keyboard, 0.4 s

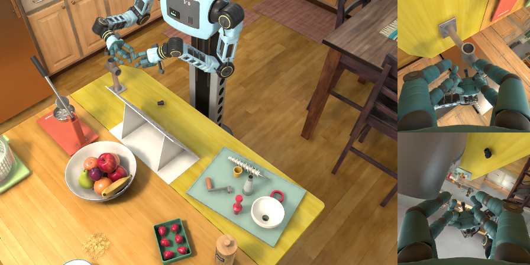R -333 1155 1402, 64 33 -70, 56 43 71, 37, tips 19 -27 131, 19 26 132, -19 26 131, -19 -26 132. L -266 1143 1362, -79 57 21, -57 -57 -60, 36, tips 19 26 131, 19 -26 131, -19 -26 131, -19 26 131. Base. Camera 1360, 1 77 63, 100 -1 0

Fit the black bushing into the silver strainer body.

R> a3 r14 s20 k5 q6 j13 z5 L> d29 r2 s12 i15 e8 j8
